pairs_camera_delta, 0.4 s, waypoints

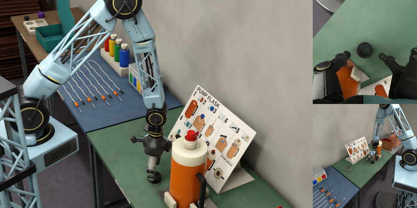R -8 269 1736, -3 85 53, 22 -51 83, 84, tips 0 -55 176, 30 124 157, 0 52 178, -30 125 157. Camera 1957, 2 -84 -54

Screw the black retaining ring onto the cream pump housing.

position x=+0 y=+8 z=+5 rotation rx=+0.3 ry=+0.0 rz=-0.3 grip=+1 thumb thumb_x=+0 thumb_y=+1 thumb_z=+0 index index_x=+0 index_y=+0 index_z=+1 middle middle_x=+0 middle_y=-1 middle_z=+0 ring ring_x=+0 ring_y=-1 ring_z=+1
